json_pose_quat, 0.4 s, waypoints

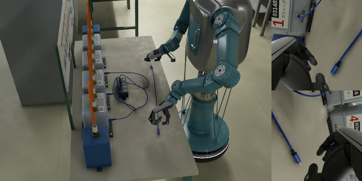R 341 -152 54, 1 -55 -84, 100 0 1, 13, tips 18 27 106, 17 67 107, 7 44 74. L 405 446 51, 5 54 -84, -100 10 0, 12, tips 17 -28 106, 17 -66 108, 6 -43 74. Base. Camera 664 1544 1204, -10 -77 -63, -99 13 -1
{"right": {"position": [0.341, -0.152, 0.054], "rotation": [0.203, 0.678, 0.678, -0.200], "gripper": 0.013, "thumb": [0.018, 0.027, 0.106], "index": [0.017, 0.067, 0.107], "middle": [0.007, 0.044, 0.074]}, "left": {"position": [0.405, 0.446, 0.051], "rotation": [0.212, -0.644, 0.710, 0.192], "gripper": 0.012, "thumb": [0.017, -0.028, 0.106], "index": [0.017, -0.066, 0.108], "middle": [0.006, -0.043, 0.074]}, "base": [0.000, 0.000, 0.000]}

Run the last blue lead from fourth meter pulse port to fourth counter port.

{"right": {"position": [0.344, -0.150, -0.003], "rotation": [0.199, 0.676, 0.682, -0.197], "thumb": [0.018, 0.028, 0.106], "index": [0.018, 0.066, 0.107]}, "left": {"position": [0.410, 0.450, -0.004], "rotation": [0.216, -0.628, 0.724, 0.187], "gripper": 0.013, "thumb": [0.017, -0.028, 0.107], "middle": [0.006, -0.044, 0.074]}}
